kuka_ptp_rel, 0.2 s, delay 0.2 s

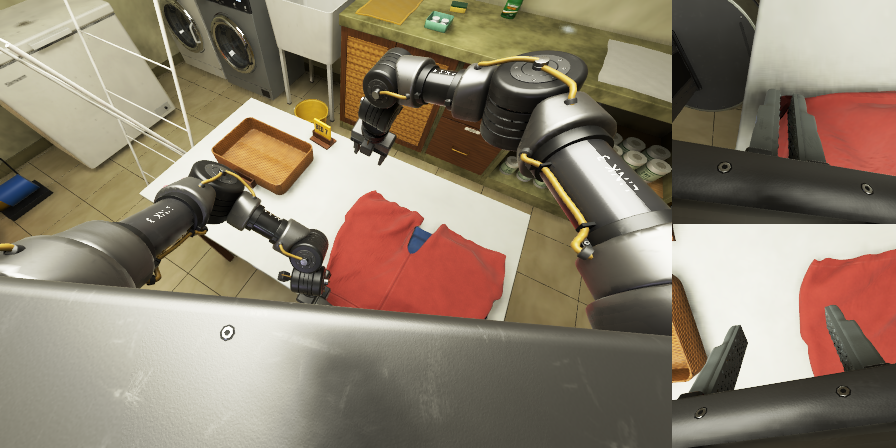R joints 86 0 -106 60 -66 -9 -5, 657 -48 253, 28 1 -96, -40 -91 -12, 70. L joints 57 7 -123 103 -59 -44 70, 283 77 32, 8 -3 -100, 91 -40 9, 9. Torso joints 939. Base. Head 5 62. Camera 114 5 816, 47 4 -88, 9 -100 0

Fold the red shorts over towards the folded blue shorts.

R: PTP_REL {A1 -0.09, A2 0.55, A3 0.07, A4 0.49, A5 -0.09, A6 -0.27, A7 0.35}
L: PTP_REL {A1 0.02, A2 -0.18, A3 -0.07, A4 -0.48, A5 0.44, A6 0.27, A7 -1.14}
L: GRIP(5.0)
SET_base({forward 0.0, left 0.0, turn_left 0.08})
